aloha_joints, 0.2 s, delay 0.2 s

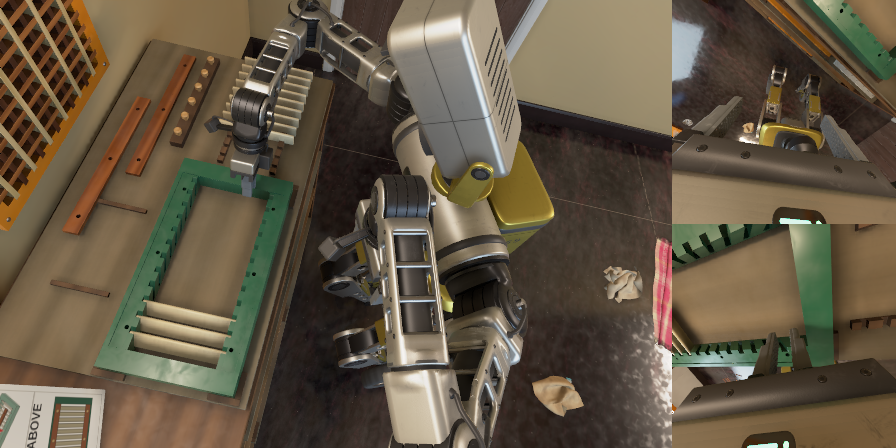R joints 84 60 -82 123 -90 81 -95, 386 -181 101, 9 21 -97, -38 -90 -23, 18. L joints 127 37 -77 130 -44 96 -81, 217 103 285, 0 0 -100, 0 -100 0, 110. Torso joints 363. Base. Camera 403 340 950, -20 -42 -89, -97 20 12
[2.222, 0.651, -1.349, 2.268, -0.773, 1.669, -1.421, 1.00, 1.465, 1.046, -1.422, 2.138, -1.567, 1.416, -1.656, 0.16, 0.363, 0.000, 0.000, 0.000]

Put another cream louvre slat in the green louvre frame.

[2.223, 0.650, -1.349, 2.268, -0.774, 1.669, -1.420, 1.00, 1.478, 1.300, -1.407, 2.217, -1.529, 1.570, -1.825, 0.16, 0.363, 0.000, 0.000, 0.000]
